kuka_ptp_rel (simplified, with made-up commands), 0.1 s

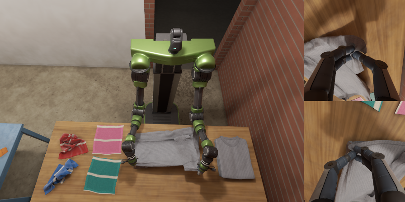R joints 11 19 96 21 -74 151, 650 -292 900, 11 -1 -99, -94 -33 -10, 0, tips 0 -4 145, 12 6 148, -12 6 145. L joints 3 30 91 19 -77 152, 709 218 965, 14 0 -99, 88 -45 12, 0, tips 0 4 141, 12 -8 144, -12 -8 144. Torso joints 599. Base. Camera 798 -151 2293, -46 1 -89, 1 100 0

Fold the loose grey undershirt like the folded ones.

R: PTP_REL {A1 0.14, A2 -0.21, A3 1.09, A4 0.11, A5 -0.80, A6 -0.01}
L: PTP_REL {A1 0.20, A2 -0.38, A3 2.42, A4 0.17, A5 -1.52, A6 0.45}
